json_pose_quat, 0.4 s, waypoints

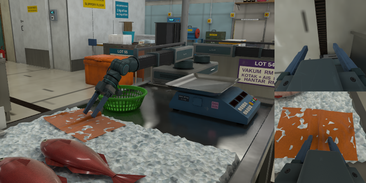R 66 -1081 816, -11 -68 -72, -99 16 0, 48. L 793 169 751, 0 0 -100, 0 -100 0, 80. Camera 776 -1746 1168, -56 79 -26, 81 58 1
{"right": {"position": [0.066, -1.081, 0.816], "rotation": [0.285, 0.600, -0.708, 0.241], "gripper": 0.048}, "left": {"position": [0.793, 0.169, 0.751], "rotation": [0.001, -1.000, 0.000, 0.001], "gripper": 0.080}}

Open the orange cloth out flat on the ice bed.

{"right": {"position": [0.064, -1.083, 0.810], "rotation": [0.273, 0.604, -0.713, 0.230]}, "left": {"position": [0.792, 0.170, 0.750], "rotation": [0.000, -1.000, 0.000, 0.001]}}
